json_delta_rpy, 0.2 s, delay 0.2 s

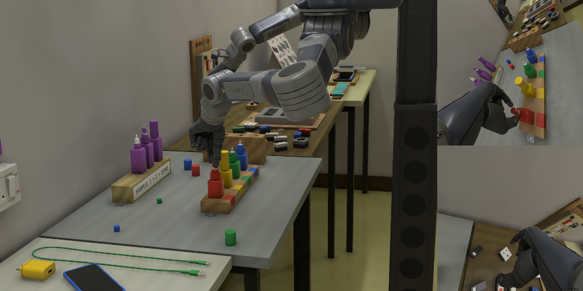R 539 -371 171, 0 0 -100, 88 -48 0, 47, tips 15 4 124, 15 89 125, 6 43 74, -10 40 66, -22 39 60. L 371 201 130, 0 0 -100, -61 79 0, 10, tips 15 -29 125, 15 -65 126, 7 -43 71, -10 -40 62, -22 -40 57. Base. Camera -116 1641 576, 30 -92 -26, -95 -30 -4

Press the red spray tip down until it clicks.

{"right": {"grip": 0.48}, "left": {"position": {"x": -0.1, "y": -0.6, "z": 10.3}, "middle": {"middle_x": 0.1, "middle_y": 0.1, "middle_z": 1.4}, "ring": {"ring_x": -0.2, "ring_y": -1.0, "ring_z": 2.6}, "little": {"little_x": 1.1, "little_y": 1.0, "little_z": 1.3}}}
